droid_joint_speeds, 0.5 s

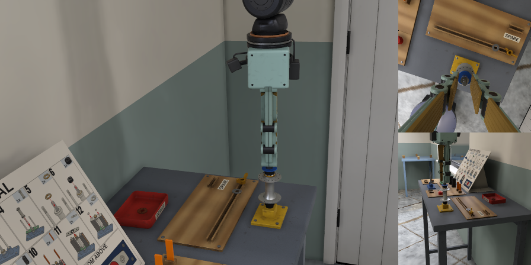R joints 7 35 107 0 38 -18, 763 -93 166, 0 0 -100, 19 -98 0, 27. Torso joints 164. Camera 548 862 612, 34 -86 -37, -94 -35 -6

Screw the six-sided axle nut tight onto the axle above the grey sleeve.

[0.00, 0.00, 0.00, 0.00, 0.00, -1.55, 0.85, 0.000]
